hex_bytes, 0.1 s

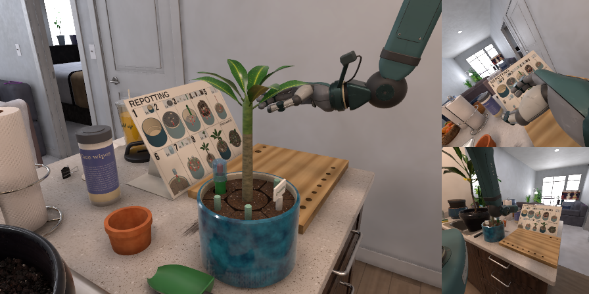R 101 172 703, -94 27 -19, -20 0 98, 46, tips 15 16 124, 24 77 125, 7 78 126. Base. Camera 1358, -1 36 93, 100 3 0

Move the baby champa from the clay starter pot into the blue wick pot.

80083B7EA7E4800809843800800800800800800800800800800800800
